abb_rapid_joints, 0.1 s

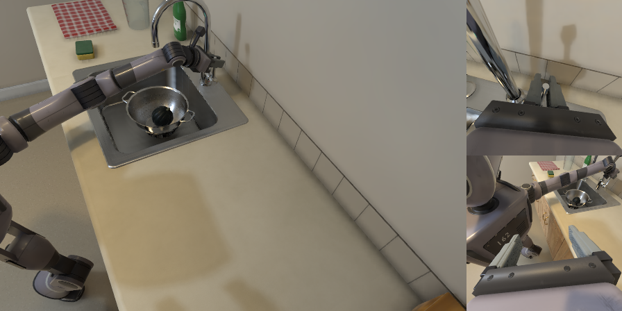R joints 92 25 -40 91 -44 91 -42, 324 -43 1179, -41 77 -48, 81 55 20, 94. L joints 92 67 -57 38 -143 53 22, 501 839 1043, 49 74 -46, 81 -58 -8, 16. Torso joints 250. Camera 752 -92 1691, -10 63 -77, 96 27 9
T_ROB_R: MoveAbsJ [92.2,25.2,-40.4,90.8,-44.2,90.5,-42.2], vmax, fine, tool0;
T_ROB_R: g_MoveTo 94.0;
T_ROB_L: MoveAbsJ [91.6,66.9,-57.4,38.3,-143.3,52.8,22.0], vmax, fine, tool0;
T_ROB_L: g_MoveTo 15.8;
Set_torso [250.2];

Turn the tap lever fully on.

T_ROB_R: MoveAbsJ [92.2,25.3,-40.3,90.8,-44.2,90.6,-42.3], vmax, fine, tool0;
T_ROB_L: MoveAbsJ [88.8,70.3,-57.8,45.8,-143.8,55.3,26.6], vmax, fine, tool0;
T_ROB_L: g_MoveTo 0.0;
